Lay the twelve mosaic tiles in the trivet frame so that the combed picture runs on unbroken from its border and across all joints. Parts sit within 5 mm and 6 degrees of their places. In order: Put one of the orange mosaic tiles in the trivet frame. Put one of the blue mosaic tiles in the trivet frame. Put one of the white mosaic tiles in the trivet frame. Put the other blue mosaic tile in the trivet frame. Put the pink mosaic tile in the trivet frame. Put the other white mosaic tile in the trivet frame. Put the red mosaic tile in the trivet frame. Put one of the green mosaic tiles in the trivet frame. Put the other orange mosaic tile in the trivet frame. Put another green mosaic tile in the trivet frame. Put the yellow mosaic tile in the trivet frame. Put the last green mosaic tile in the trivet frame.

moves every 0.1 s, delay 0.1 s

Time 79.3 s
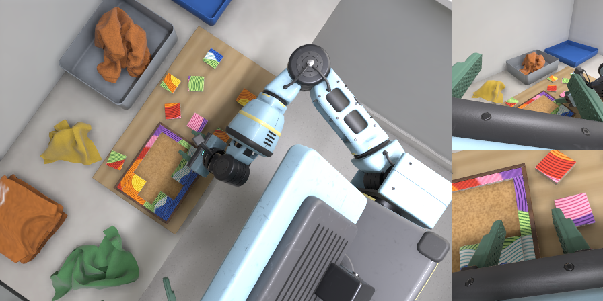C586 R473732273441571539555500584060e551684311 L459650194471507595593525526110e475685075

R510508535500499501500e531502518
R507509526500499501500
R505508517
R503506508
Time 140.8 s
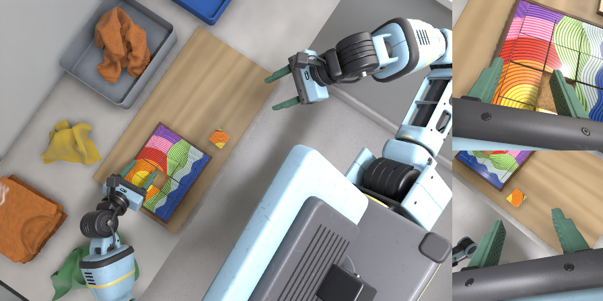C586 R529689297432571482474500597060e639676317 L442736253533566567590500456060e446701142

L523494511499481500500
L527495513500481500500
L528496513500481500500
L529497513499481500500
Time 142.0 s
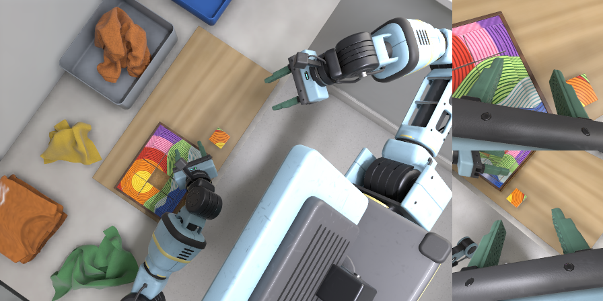C586 R529689297432571482474500597060e639676317 L476732268472569567592500538060e450701166

L528504512500480500500e525504548
L528505512500481500500e526497546
L525505511499482500500e526490543
L522507509499483499500e525489537
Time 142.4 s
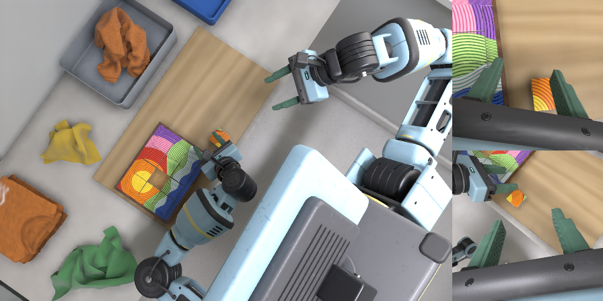C586 R529689297432571482474500597060e639676317 L488734273455569556578500563060e461703186

L516508507500487499500e520492527
L510508504500491500500e514496517
L505505502e508498509
hold
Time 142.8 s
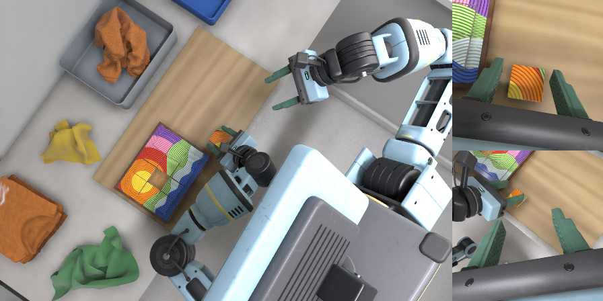C586 R529689297432571482474500597060e639676317 L496737276445570545563500577060e470699198

hold
hold
L501507501500499500500e501497502
L501514501e502493504
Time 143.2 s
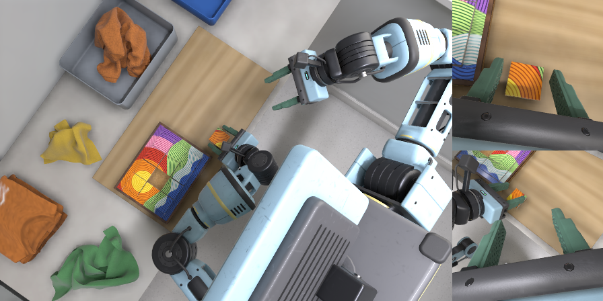C586 R529689297432571482474500597060e639676317 L496738276444570545563500578060e470699199

L501513501e501493503
L500509500e501496502
L500505500e500497501
hold
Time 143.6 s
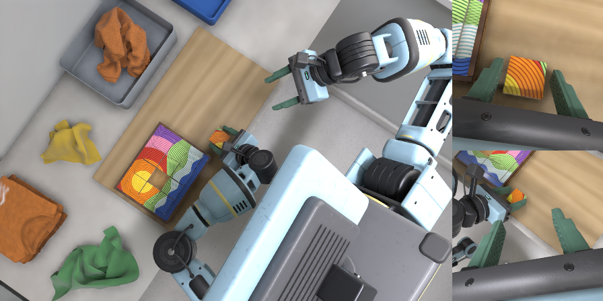C586 R529689297432571482474500597060e639676317 L497743276444570544562500579060e471697200

hold
hold
L500500500500500500485
hold
hold
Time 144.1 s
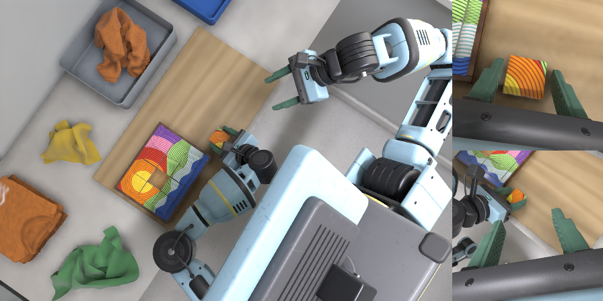C586 R529689297432571482474500597060e639676317 L497743276444570544562500578052e471696200

hold
L500496500500501500500e499494500
L500489500500503500496e495481499
L498485499500507500500e490476494
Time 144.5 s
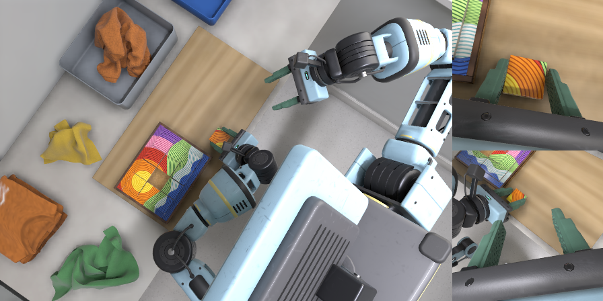C586 R529689297432571482474500597060e639676317 L497743276444570545562500578049e471695200

L496486497500513499500e484481486
L492488495500517499500
L487490491500518500500
L482491488500519500500
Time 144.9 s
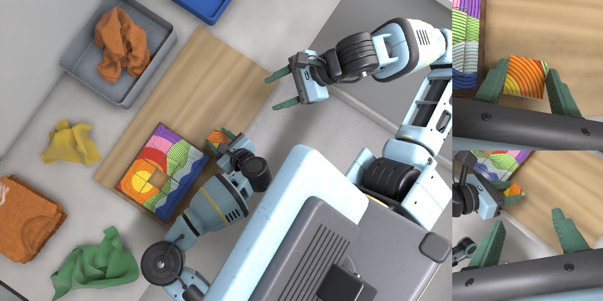C586 R529689297432571482474500597060e639677317 L495737275453570553575500567049e464687194

L479493485500520500500
L477494484500520500500
L477496483500519500500
L477498483499519500500
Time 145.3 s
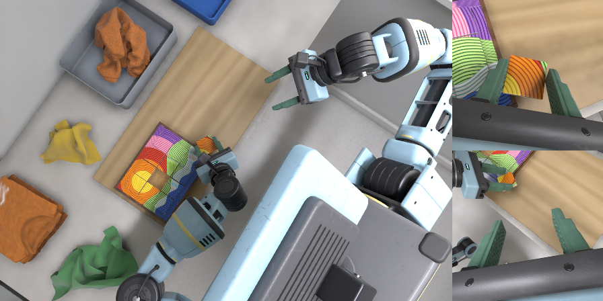C586 R529689297432571482474500597060e639676317 L486733269470570565591500542049e452683176

L477499483499519500500
L477498484500520500500
L477499483500520500500
L477500483499519500500
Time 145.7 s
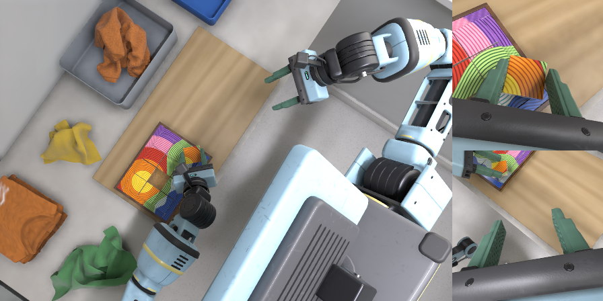C586 R529689297432571482474500597060e639676317 L476733262489570571599500515049e445681157

L478500484500519500500
L479500485500518500500
L480501485500516500500
L481501486500515500500
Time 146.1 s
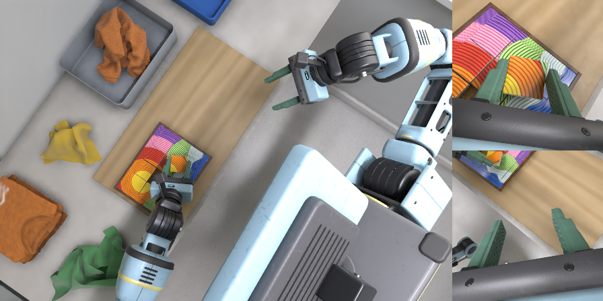C586 R529689297432571482474500597060e639676317 L467733255509570571599500487049e444675144

L481502486499516500500e499522483
L480503485499518500500e500532486
L481505484500519500500
L482505485501519500500
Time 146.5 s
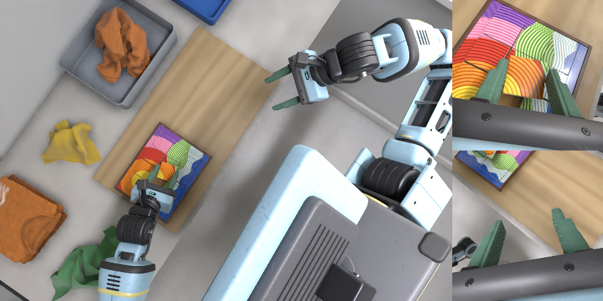C586 R529689297432571482474500597060e639676317 L458734249525571566594499465049e444682137

L487508489500516500500
L491507493500511500500
L496505496500506501500
hold
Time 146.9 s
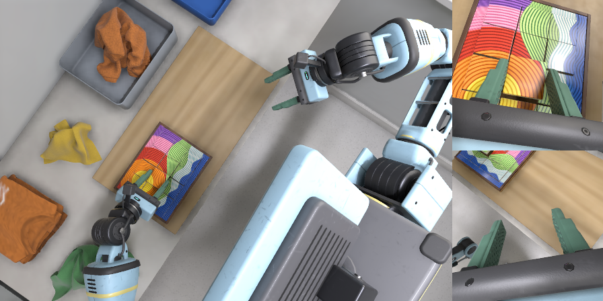C586 R529689297432571482474500597060e639676317 L452736245540570559583499444049e444689137

hold
Re498505501 L500503501
L499506501
L500508501
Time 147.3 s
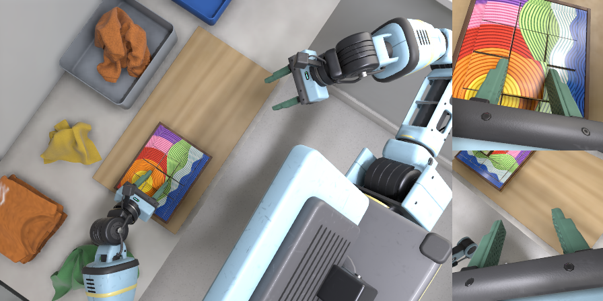C586 R529689297432571482474500597060e639677317 L452737244541570559582500443049e444690137

L499505501
L500506500
hold
hold
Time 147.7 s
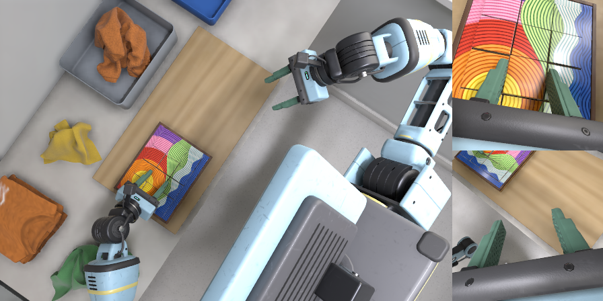C586 R529689297432571482474500597060e638677317 L451740244541570559582500443049e444692137

hold
L500501500500500500511
hold
hold
hold
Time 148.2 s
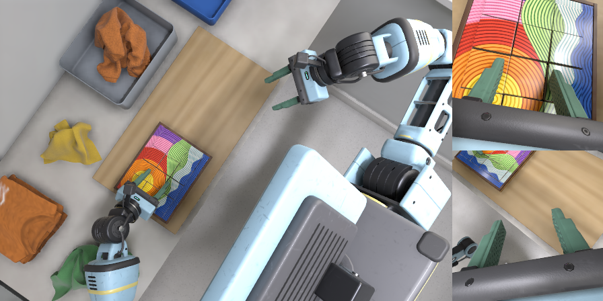C586 R529689297432571482474500597060e638677317 L451740245540570559582500443060e444692137

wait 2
L501494500500498500500
L500486499500496500500
L498481495500493500500
L495481488500491500500
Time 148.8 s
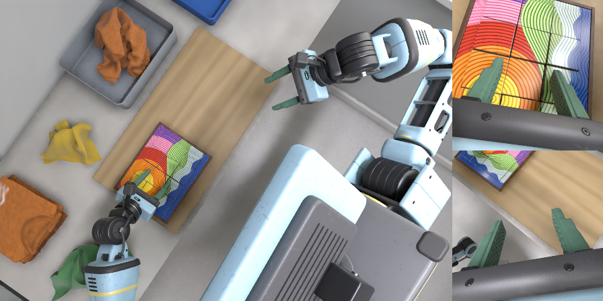C586 R529689297432571482474500597060e638677317 L451737244539570560584500445060e444691136

L492481478500489500500
L489479470500488500500
L486478462500487500500
L485478457500488500500e513486455
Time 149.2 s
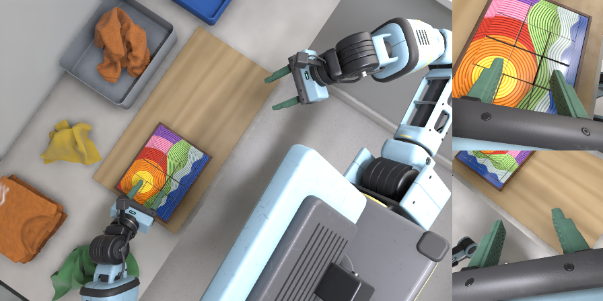C586 R529689297432571482474500597060e638677317 L448729236529570565591500459060e445685124

L484479455500488500500
L484480455500488500500
L484481456500488499500
L484482455500488499500
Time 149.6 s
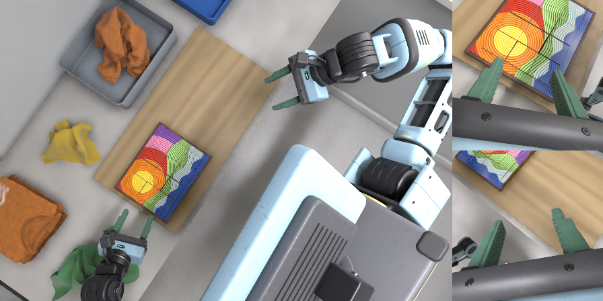C586 R529689297432571482474500597060e638677317 L441720217516570569597501477060e452681104

L484482455500488500500
L485484456499488500500
L486485460499488500500
L488487465500489500500
